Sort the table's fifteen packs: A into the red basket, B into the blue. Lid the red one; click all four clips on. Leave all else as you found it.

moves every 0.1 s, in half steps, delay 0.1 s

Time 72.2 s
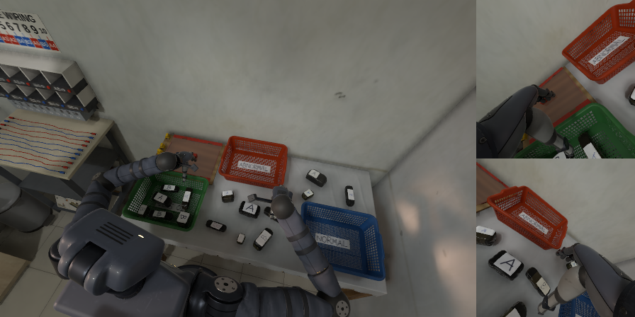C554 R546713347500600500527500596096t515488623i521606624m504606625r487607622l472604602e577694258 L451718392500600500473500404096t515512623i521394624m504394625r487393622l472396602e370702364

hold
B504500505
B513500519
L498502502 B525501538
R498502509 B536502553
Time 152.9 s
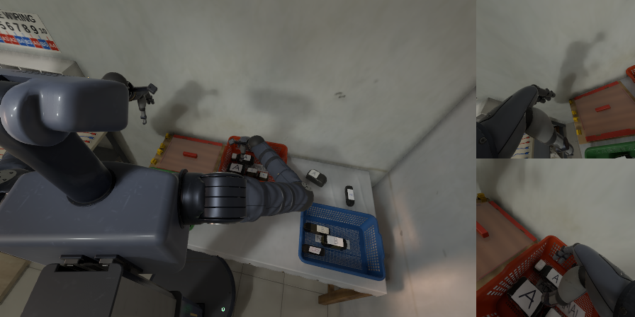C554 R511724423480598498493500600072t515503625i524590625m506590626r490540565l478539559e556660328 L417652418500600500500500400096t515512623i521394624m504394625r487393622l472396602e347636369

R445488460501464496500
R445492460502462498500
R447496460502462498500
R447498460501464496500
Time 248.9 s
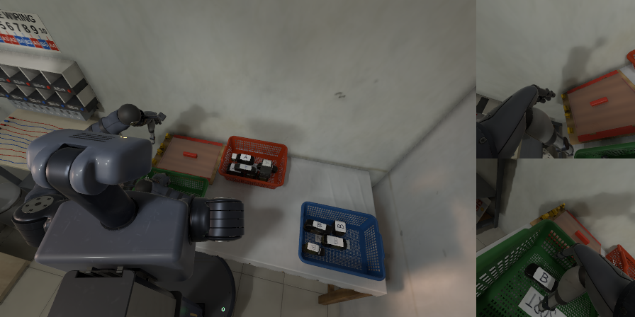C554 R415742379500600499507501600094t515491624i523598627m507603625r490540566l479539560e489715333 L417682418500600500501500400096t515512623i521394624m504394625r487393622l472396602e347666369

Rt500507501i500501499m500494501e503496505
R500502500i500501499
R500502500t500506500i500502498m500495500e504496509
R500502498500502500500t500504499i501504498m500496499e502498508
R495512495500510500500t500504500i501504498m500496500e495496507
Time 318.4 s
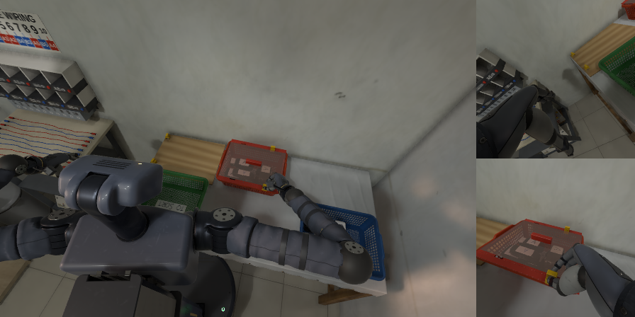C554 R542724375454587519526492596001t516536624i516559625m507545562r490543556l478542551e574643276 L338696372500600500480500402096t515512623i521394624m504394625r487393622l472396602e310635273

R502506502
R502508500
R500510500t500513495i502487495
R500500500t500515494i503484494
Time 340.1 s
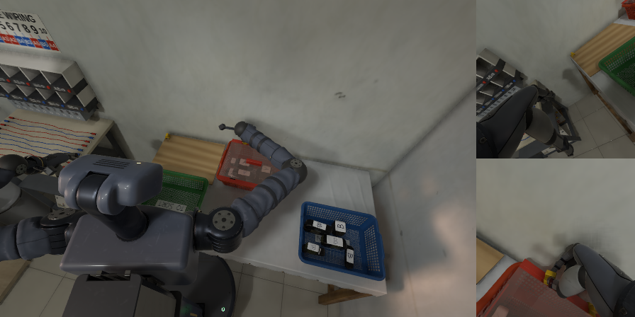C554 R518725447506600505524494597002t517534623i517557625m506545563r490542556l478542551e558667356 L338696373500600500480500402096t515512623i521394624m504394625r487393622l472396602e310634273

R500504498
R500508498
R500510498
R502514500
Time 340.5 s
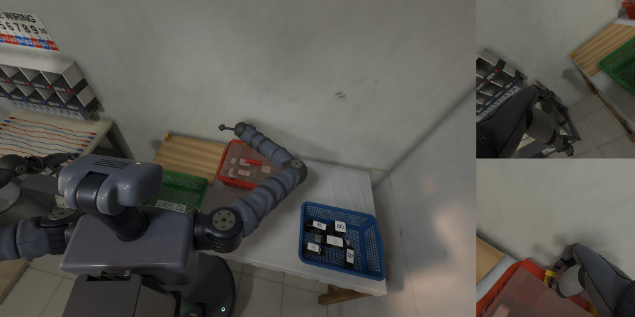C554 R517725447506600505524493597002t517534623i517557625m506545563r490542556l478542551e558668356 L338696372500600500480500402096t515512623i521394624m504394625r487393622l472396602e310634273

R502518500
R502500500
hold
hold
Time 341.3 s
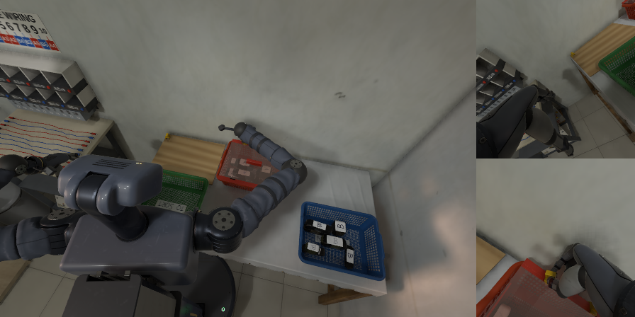C554 R517725447506600505524494597002t517534623i517557625m506545563r490542556l478542551e558668356 L338696372500600500480500402096t515512623i521394624m504394625r487393622l472396602e310634273

R502478500t499508498i501490496
R500480500
hold
hold
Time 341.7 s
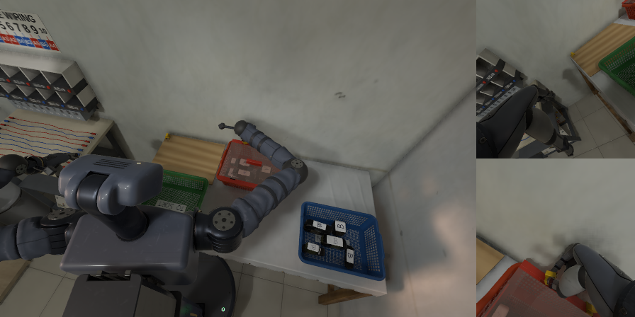C554 R518722447506600505524494597002t516533624i516557625m506545563r490543556l478542551e558667356 L338696372500600500480500402096t515512623i521394624m504394625r487393622l472396602e310634273

hold
hold
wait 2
R502500500501500506500
R506500499503498514500
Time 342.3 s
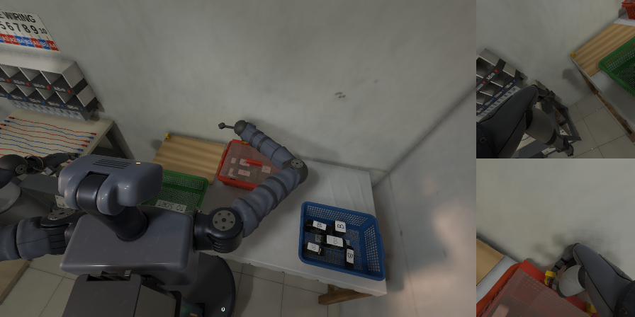C554 R517722447505600505524494597002t516533624i516557625m506545563r490543556l478542550e558667356 L338696372500600500480500402096t515512623i521394624m504394625r487393622l472396602e310634273

R508502498506498519500
R508502498506500521500
R508500498506500521500
R506500499504498522500
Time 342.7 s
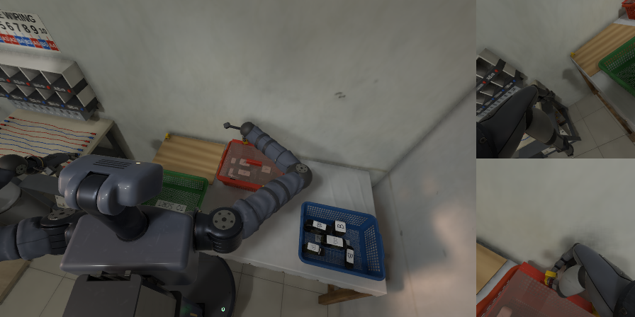C554 R518722447491599509524493597002t516533624i516557625m506545563r490543556l478542550e561668352 L338696372500600500480500402096t515512623i521394624m504394625r487393622l472396602e310634273

R506502499504498522500
R508502500506500521500
R508502498506500521500
R508502498506498521500
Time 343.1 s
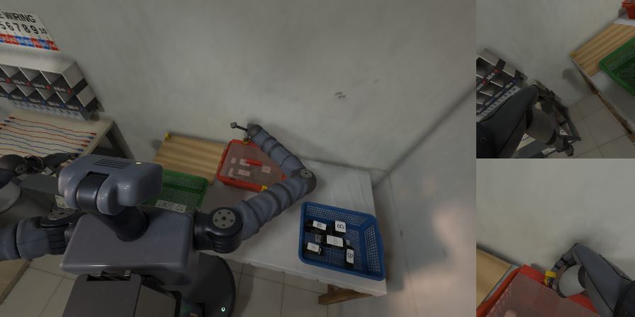C554 R519723447476596513524493597002t516533624i516557625m506545563r490543556l478542550e565669347 L338696372500600500480500402096t515512623i521394624m504394625r487393622l472396602e310634273

R506502499506498521500
R506502499506500521500
R506504499506500521500
R508504498506498521500
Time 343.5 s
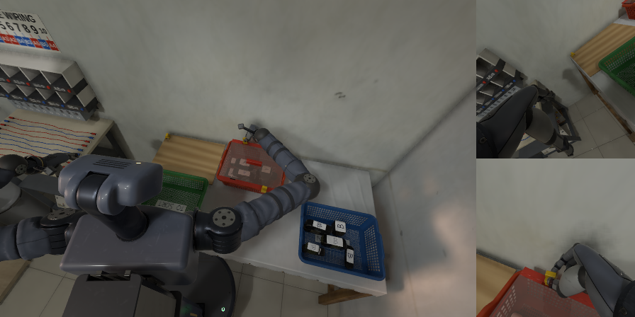C554 R520723447461591517525493597002t516533624i516557625m506545563r490543556l478542550e567671343 L338696372500600500480500402096t515512623i521394624m504394625r487393622l472396602e310634273

R508502498504498522500
R506502499504500522500
R504502499505500517500e505498493
hold
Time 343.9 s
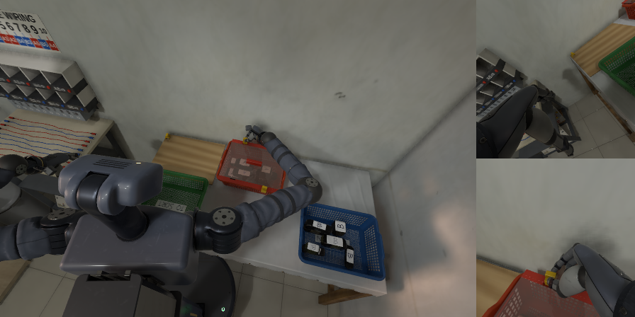C554 R521724447447583520525493597002t516533624i516557625m506545563r490543556l478542550e569672340 L338696372500600500480500402096t515512623i521394624m504394625r487393622l472396602e310634273

R502500502
R500506500
R500510500
R500512498
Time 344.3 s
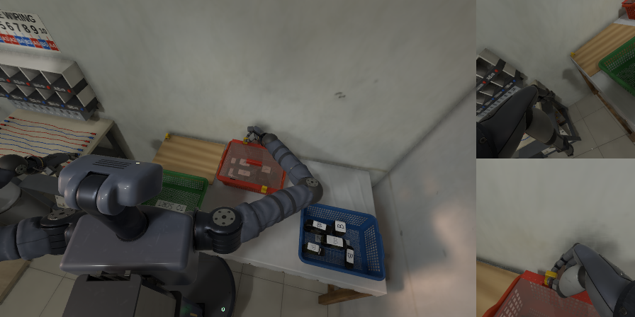C554 R521724447446581521525492597002t516533624i516557625m506545563r490543556l478542550e569672339 L338696372500600500480500402096t515512623i521394624m504394625r487393622l472396602e310634273

R500500500500500500500t500510497i502488496
Rt500511496i502486495
hold
Rt500513496i502485495
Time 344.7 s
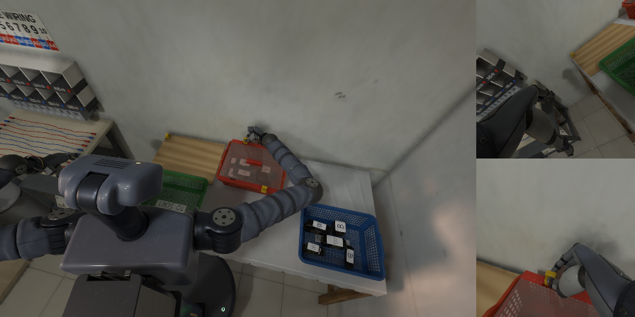C554 R521724447446581521525492596002t516533624i516557625m506545563r490543556l478542550e569672339 L338696373500600500480500402096t515512623i521394624m504394625r487393622l472396602e310634273

hold
hold
Rt500512496
R498502498498500498500t500511497i502488495
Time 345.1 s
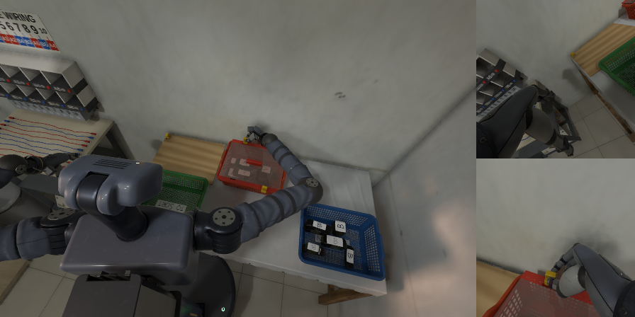C554 R521724447446581521525492596002t516533624i516556626m506545563r490543556l478542550e569672339 L338696372500600500480500402096t515512623i521394624m504394625r487393622l472396602e310634273

R496500499
R496500499
hold
R500502500
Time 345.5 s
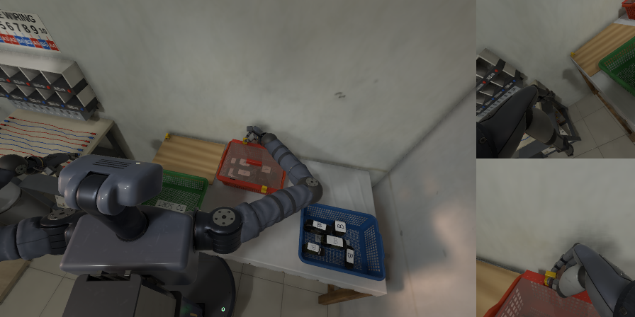C554 R520724447446582520525493597002t516533624i516556625m506545563r490543556l478542550e569672340 L338696372500600500480500402096t515512623i521394624m504394625r487393622l472396602e310634273

R500506500
R500510500
R502512500
R502516500t500513495i503485494
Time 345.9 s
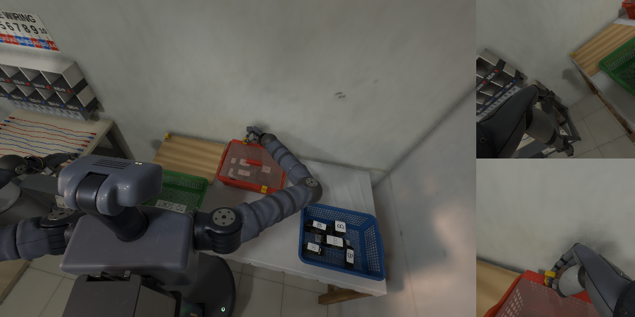C554 R520724447446582520525493597002t517534624i516556625m506545563r490543556l478542550e569672340 L338696372500600500480500402096t515512623i521394624m504394625r487393622l472396602e310634273

R502518500t499515495i503484494
R502500500t499515495
Ri502483493
hold
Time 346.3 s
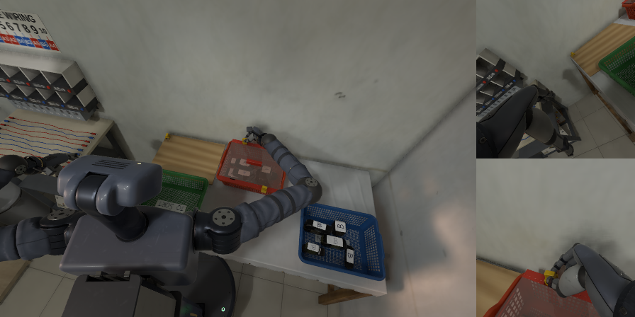C554 R520724447446582520525493597002t517534624i517556626m506545563r490543556l478542550e569672340 L338696372500600500480500402096t515512623i521394624m504394625r487393622l472396602e310634273

hold
hold
hold
Rt499512496i502486494
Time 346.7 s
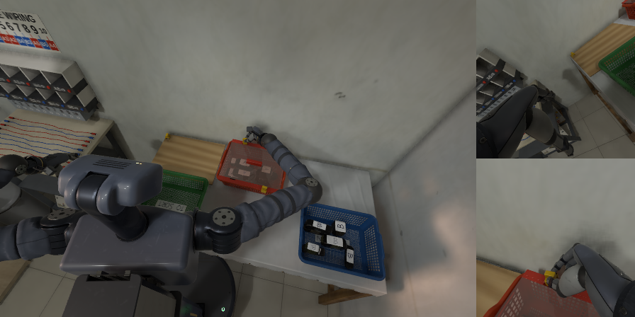C554 R520724447446582520525493597002t517534624i516556625m506545563r490543556l478542550e569672340 L338696372500600500480500402096t515512623i521394624m504394625r487393622l472396602e310634273

R500500500
Rt500513496i503485494
hold
R500502500
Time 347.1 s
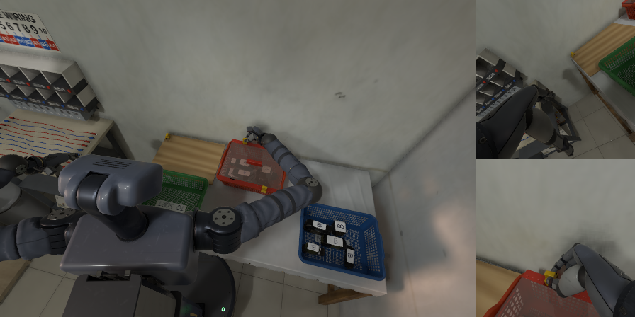C554 R520724447446582520525493597002t517533624i516556625m506545563r490543556l478542550e569672340 L338696372500600500480500402096t515512623i521394624m504394625r487393622l472396602e310634273

R500506500
R500510500
R500512500t499515495i502484493
R500516500
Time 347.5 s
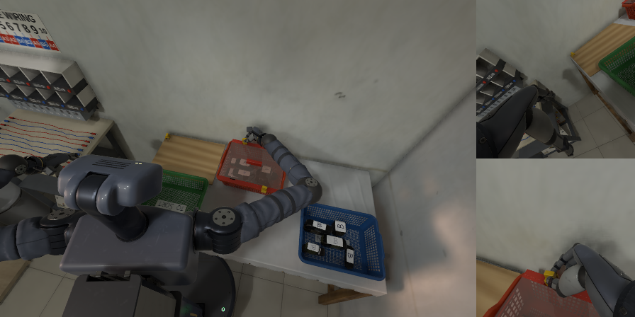C554 R520725447446582520525493597002t518534624i517556625m506545563r490543556l478542550e569672340 L338696372500600500480500402096t515512623i521394624m504394625r487393622l472396602e310634273

R502518500
R502500500
hold
hold
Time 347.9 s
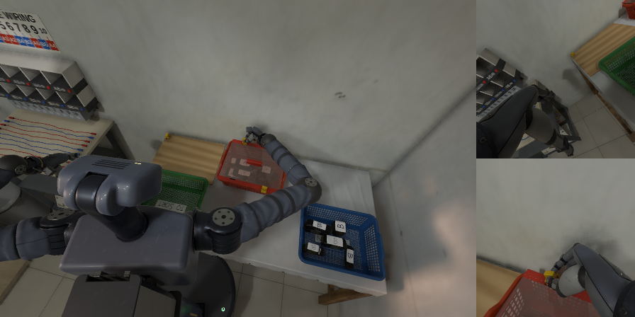C554 R520725447446582520525493597002t518534624i516556625m506545563r490543556l478542550e569673340 L338696372500600500480500402096t515512623i521394624m504394625r487393622l472396602e310634273

hold
hold
hold
R502502500t498509497i502489496m500500499
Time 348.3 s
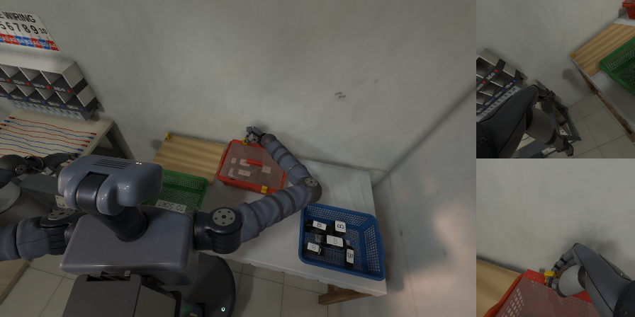C554 R520725447446582520525493597002t518534624i516556625m506545563r490543556l478542550e569673340 L338696372500600500480500402096t515512623i521394624m504394625r487393622l472396602e310634273

R506500499t498510497i502488496
R510500498t498512496i502486495
Rt498514495i502484494
R506504499t499515495i503484493
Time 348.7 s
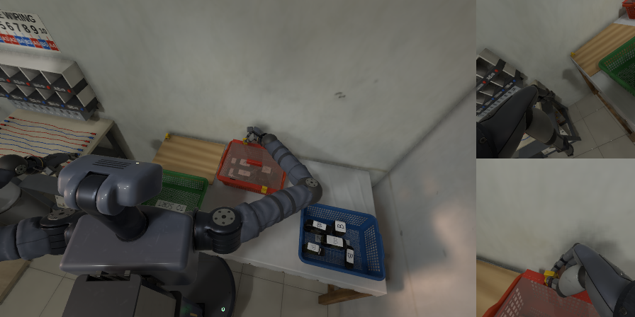C554 R521725447446582520525493597002t518534624i516556625m506545562r490543556l478542550e569672340 L338696372500600500480500402096t515512623i521394624m504394625r487393622l472396602e310634273

R504508499
R504510499
R502512500
R502516500500500500500
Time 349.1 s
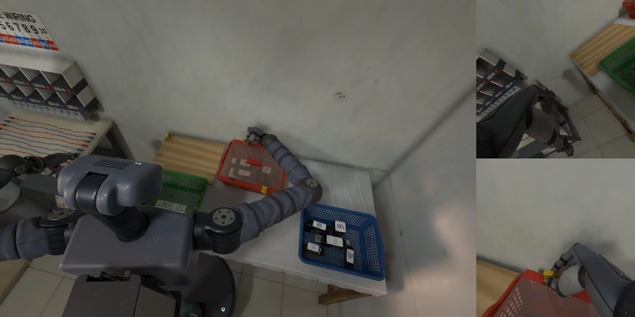C554 R521725447446582520525493597002t520534624i517556625m506545562r490543556l478542550e569673339 L338696372500600500480500402096t515512623i521394624m504394625r487393622l472396602e310634273

R502518500
R502520500
R502502502
hold
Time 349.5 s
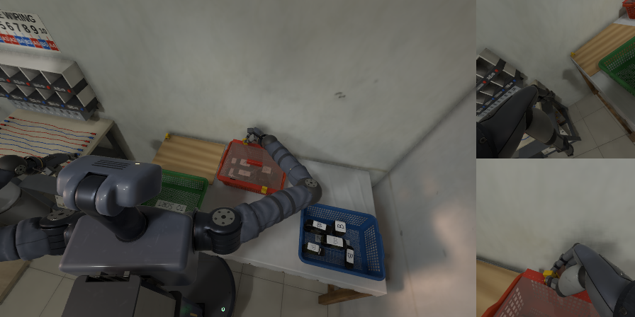C554 R521726447446581521525492597002t521534624i518556625m506545562r490543556l478542550e569673340 L337696372500600500480500402096t515512623i521394624m504394625r487393622l472396602e310634273

hold
R502502500
hold
hold
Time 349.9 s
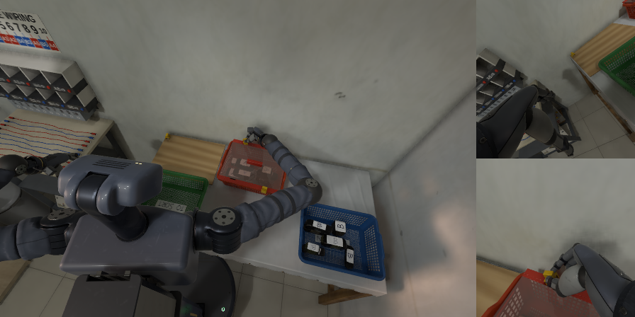C554 R521725447446582520525493597002t520534624i518556625m506545562r490543556l478542550e569673340 L338696372500600500480500402096t515512623i521394624m504394625r487393622l472396602e310634273

hold
hold
R502490498
R502482498
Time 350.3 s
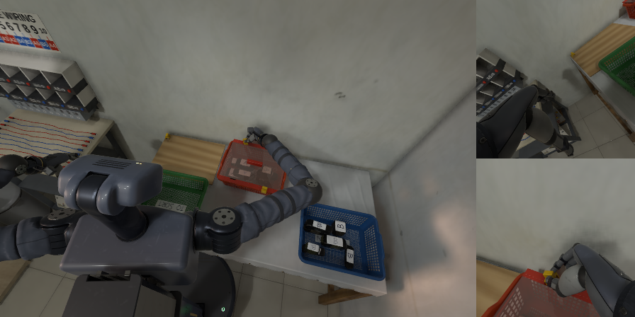C554 R521725447446582520525493597002t520534624i518556625m506545562r490543556l478542550e569673339 L338696372500600500480500402096t515512623i521394624m504394625r487393622l472396602e310634273

R500484500
hold
hold
hold
hold
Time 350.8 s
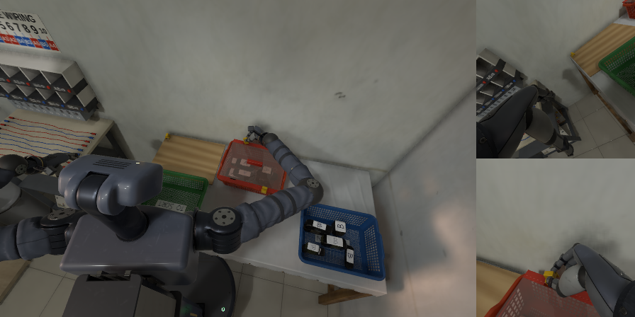C554 R522723446446582520525493597002t518534624i517556625m506545562r490543556l478542550e569672339 L338696373500600500480500402096t515512623i521394624m504394625r487393622l472396602e310634273

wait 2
R498498500498504498500
R498498500495510493500
R496498499493514487500
R496500499493516485500
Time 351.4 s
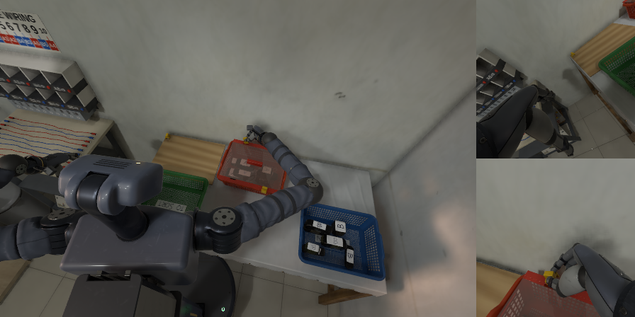C554 R521723447449583520528494596002t518534624i517556625m506545562r490543556l478542550e569672339 L338696372500600500480500402096t515512623i521394624m504394625r487393622l472396602e310634273

R496498501493516485500
R498498500493516487500
R498498498493516487500
R496498499491516487500t501515495
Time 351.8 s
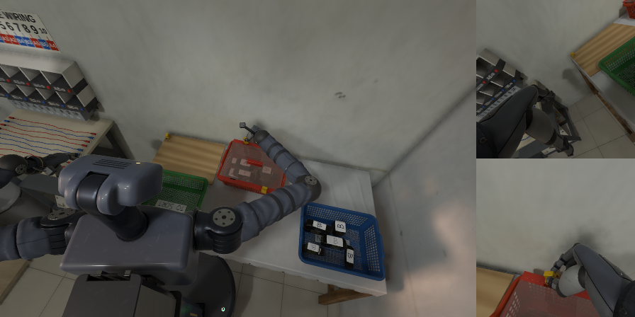C554 R521723447460589522539495592002t518534624i517556625m506545562r490543556l478542550e568671342 L338696372500600500480500402096t515512623i521394624m504394625r487393622l472396602e310634273

R496498501491518485500
R496500501493516485500
R496500499493516485500
R496498499493516487500
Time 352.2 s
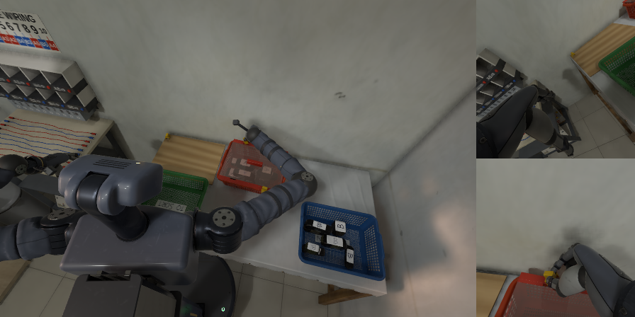C554 R521723446472594521550496587002t519534624i518556625m506545562r490543556l478542550e565671346 L338696372500600500480500402096t515512623i521394624m504394625r487393622l472396602e310634273

R496498501491516487500
R496500501491516485500
R498500500494512489500
R498500500497506495500
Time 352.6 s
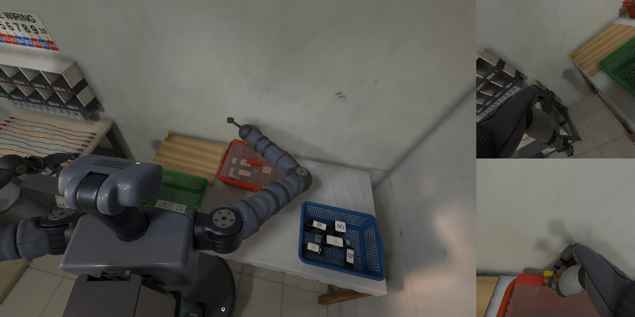C554 R521723446484597518559495580002t519534624i518556625m506545562r490543556l478542550e561671352 L338696372500600500480500402096t515512623i521394624m504394625r487393622l472396602e310634273

R500502500
R502506500
R502510500
R502514498
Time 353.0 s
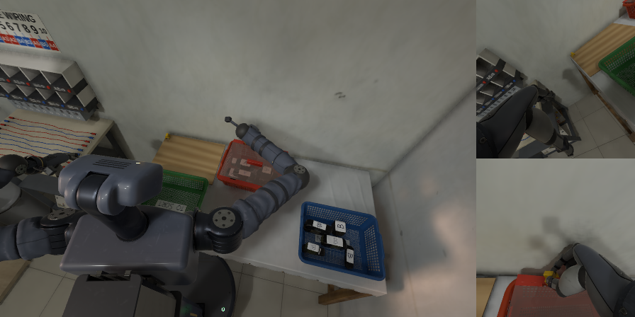C554 R520723446486598517561495579002t519534624i518556625m506545562r490543556l478542550e560671353 L338696372500600500480500402096t515512623i521394624m504394625r487393622l472396602e310634273

R502518498t498515495e500500500
R502500500
hold
hold
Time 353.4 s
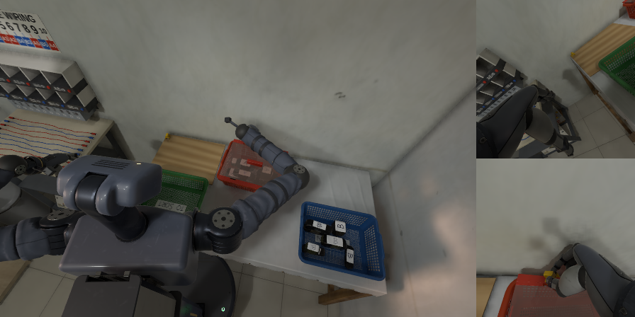C554 R520723446487598517561494579002t518534624i518557625m506545562r490543556l478542550e560671353 L338696372500600500480500402096t515512623i521394624m504394625r487393622l472396602e310634273

hold
hold
hold
hold
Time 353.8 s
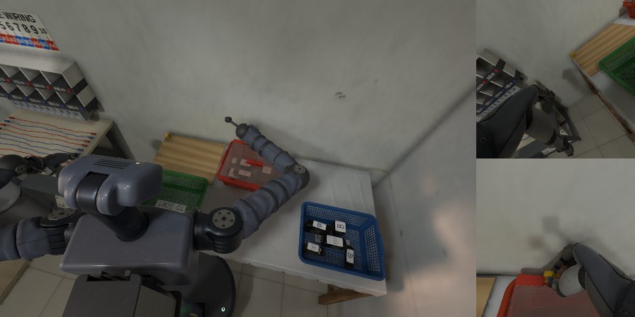C554 R521723446487598517561495579002t518534624i518557625m506545562r490543556l478542550e560671353 L338696372500600500480500402096t515512623i521394624m504394625r487393622l472396602e310634273

R500500500
hold
hold
R498502500
R498506500
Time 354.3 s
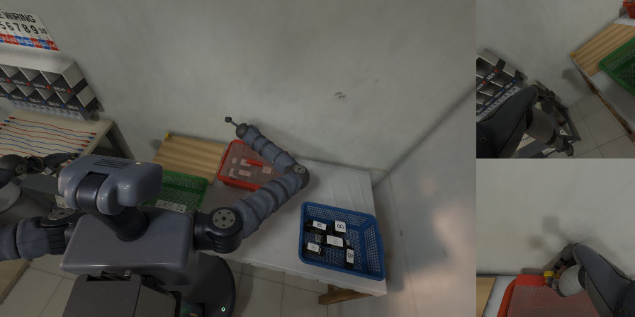C554 R521723446486598517561495579002t518534624i518557625m506545562r490543556l478542550e560671353 L338696372500600500480500402096t515512623i521394624m504394625r487393622l472396602e310634273

R500510500
R500514500
R502518500t500515495
R502520500
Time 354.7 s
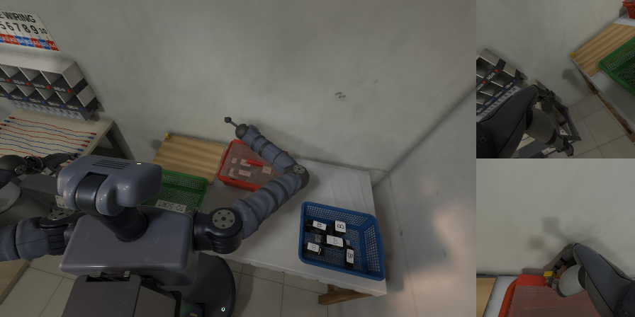C554 R520723447487598518561494579002t518534624i518556625m506545562r490543556l478542550e560671353 L338696372500600500480500402096t515512623i521394624m504394625r487393622l472396602e310634273

R502502502500500500500
R504500499498500500500
hold
hold
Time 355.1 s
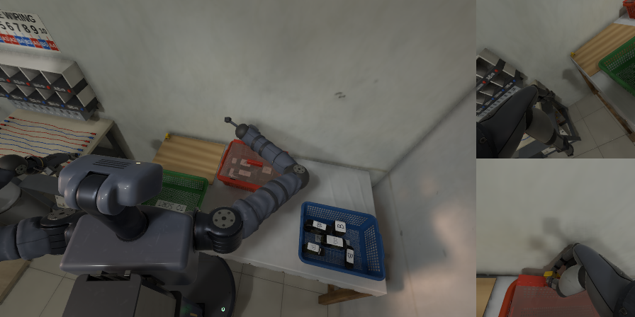C554 R520723447486598517561495579002t518534624i518556625m506545562r490543556l478542550e560671353 L338696373500600500480500402096t515512623i521394624m504394625r487393622l472396602e310634273

hold
hold
hold
R502502502
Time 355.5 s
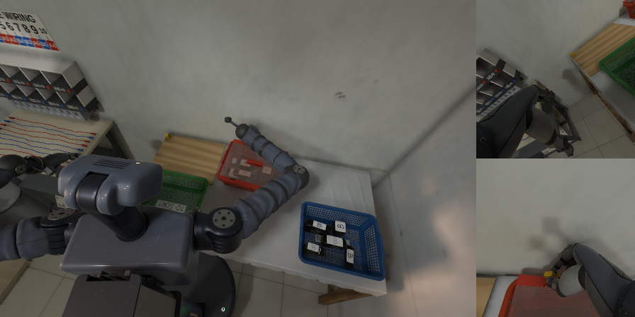C554 R520723447486598517561495579002t518534624i518556625m506545562r490543556l478542550e560671353 L338696372500600500480500402096t515512623i521394624m504394625r487393622l472396602e310634273

hold
R502502502
hold
R502506502t501515495
R502510500
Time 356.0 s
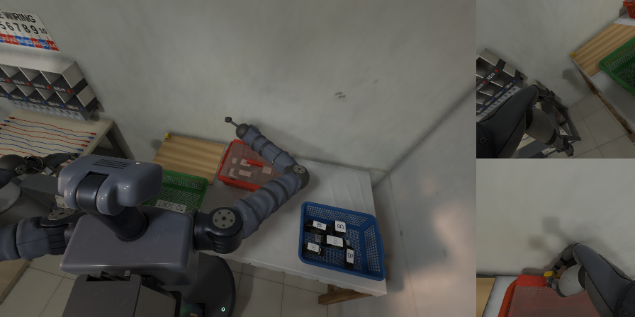C554 R521723447486598517561495579002t518534624i518556625m506545562r490543556l478542550e560671353 L338696372500600500480500402096t515512623i521394624m504394625r487393622l472396602e310634273

R502516500498500500500
R502520500
R502522500
R502500502500500500500
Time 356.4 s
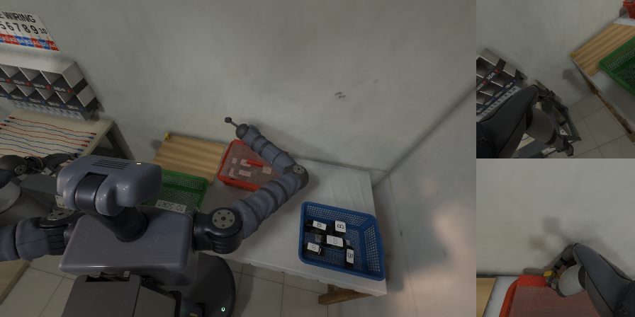C554 R520724447486598517561495579002t519534624i518556625m506545562r490543556l478542550e560672353 L337696372500600500480500402096t515512623i521394624m504394625r487393622l472396602e310634273

R504498499
hold
hold
hold
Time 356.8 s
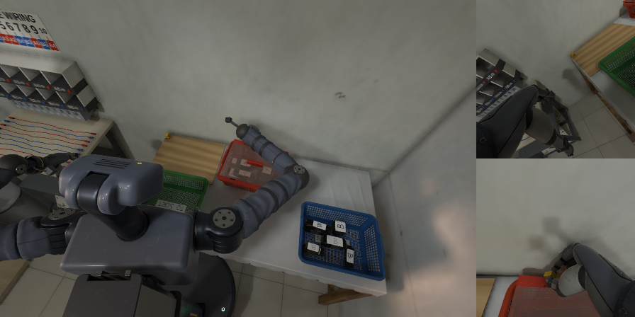C554 R521724447486598517561495579002t519534624i518556625m506545562r490543556l478542550e560672353 L338696373500600500480500402096t515512623i521394624m504394625r487393622l472396602e310634273

hold
R502502498498502500500t499509497i500489496
R501500494t498505499i499493498
R499500494i500492497m500500501
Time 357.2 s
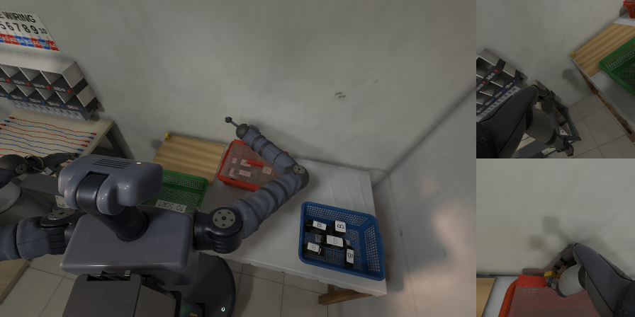C554 R521724447486598517562495579002t519534624i516557625m506545562r490543556l478542550e560672353 L338696373500600500480500402096t515512623i521394624m504394625r487393622l472396602e310634273

R499500496t500508498i502490497
R500502498t500505498i501493497l501500501
R500506500t500506498i501493498
R500510500
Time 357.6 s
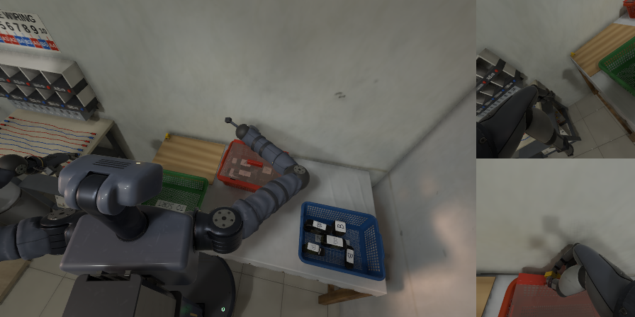C554 R521724446486598517562495579002t518533624i516556625m507545563r490543556l478542551e560672353 L338696372500600500480500402096t515512623i521394624m504394625r487393622l472396602e310634273

R500512500t499508498i501492497
R500514498t500509497i502490496
R502516498498500500500t499511497i502488496
R504518497t499513496i502486495
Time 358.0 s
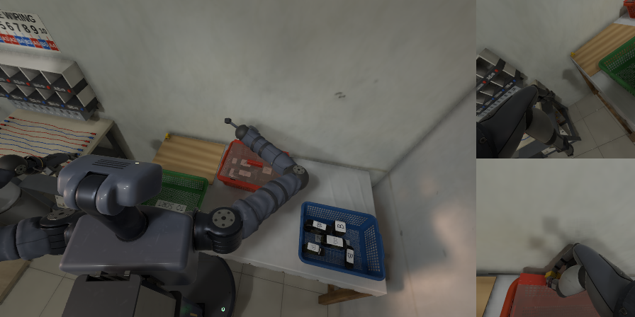C554 R520725446486598517562495579002t519534624i516556625m507545563r490543556l478542551e560672353 L338696372500600500480500402096t515512623i521394624m504394625r487393622l472396602e310634273

R502514500t500514495i503485494
R500514500t500515495
hold
R500502502
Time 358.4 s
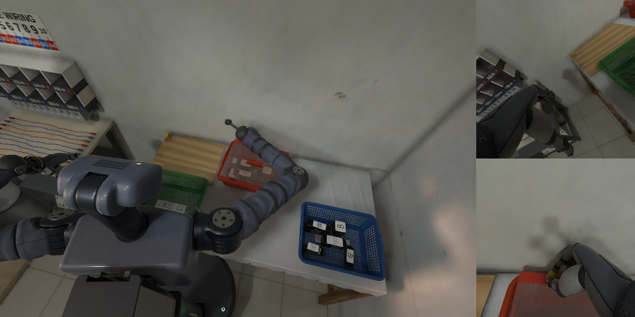C554 R520726446486598517562495579001t519534624i518555625m507545563r490543556l478542551e560673353 L338696372500600500480500402096t515512623i521394624m504394625r487393622l472396602e310634273

hold
hold
R500502500
hold
hold
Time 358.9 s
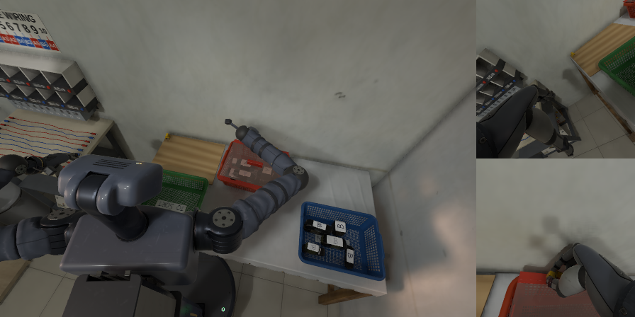C554 R520726446486598516562496579001t518534624i518555625m507545563r490543556l478542551e560673353 L338696372500600500480500402096t515512623i521394624m504394625r487393622l472396602e310634273

R500484500
R500470500
R500474500
hold
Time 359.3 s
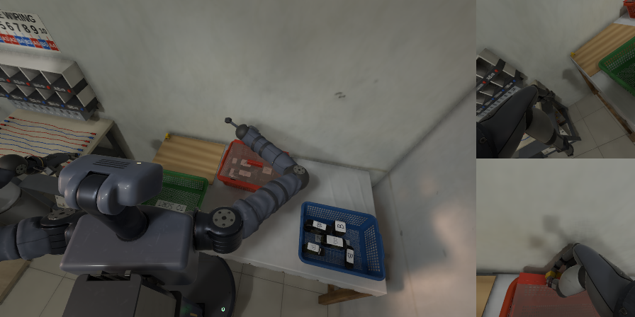C554 R520723446486598516562496579001t518534624i518555625m507545563r490543556l478542551e560672353 L338696373500600500480500402096t515512623i521394624m504394625r487393622l472396602e310634273

hold
hold
Rt501515495
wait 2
R490498480506500499500
